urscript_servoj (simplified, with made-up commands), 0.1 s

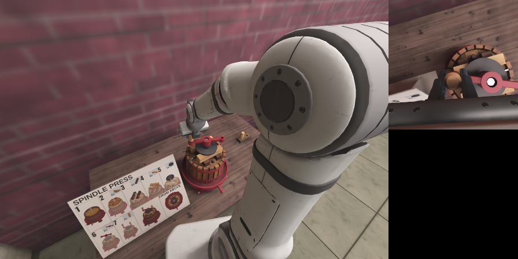R joints -11 1 132 0 21 0, 488 80 336, 42 8 -91, 18 -98 0, 23. Torso joints 537. Base. Camera 5 137 833, 72 -11 -69, -15 -99 0
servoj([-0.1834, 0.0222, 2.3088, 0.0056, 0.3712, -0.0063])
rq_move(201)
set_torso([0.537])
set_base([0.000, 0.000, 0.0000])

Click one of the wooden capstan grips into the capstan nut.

servoj([-0.1834, 0.0245, 2.3105, 0.0054, 0.3670, -0.0061])
rq_move(254)
set_base([0.000, 0.000, -0.0003])
